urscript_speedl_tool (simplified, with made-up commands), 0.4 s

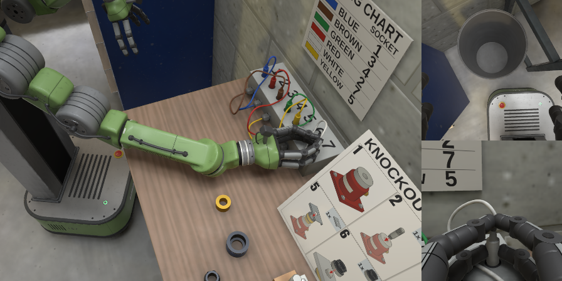R 258 679 453, 99 -5 15, 15 -3 -99, 0, tips 18 -2 147, 18 8 148, -18 13 146, -18 -11 146. L -230 769 931, 34 94 -4, -14 1 -99, 126, tips 18 74 147, 18 -74 147, -18 -74 147, -18 74 147. Camera 777, 2 83 56, 100 -2 0

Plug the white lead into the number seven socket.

right: speedl(in_tool([-0.018, -0.001, -0.004, 0.00, 0.00, 0.00]), a=5)
right: rq_move(255)
right: set_thumb([0.000, 0.000, 0.000])
right: set_index([0.000, 0.000, 0.000])
right: set_middle([0.000, 0.000, 0.000])
right: set_ring([0.000, 0.000, 0.000])
left: speedl(in_tool([-0.001, -0.001, -0.001, 0.00, 0.00, 0.00]), a=5)
left: rq_move(0)
left: set_thumb([0.000, 0.000, 0.000])
left: set_index([0.000, 0.000, 0.000])
left: set_middle([0.000, 0.000, 0.000])
left: set_ring([0.000, 0.000, 0.000])
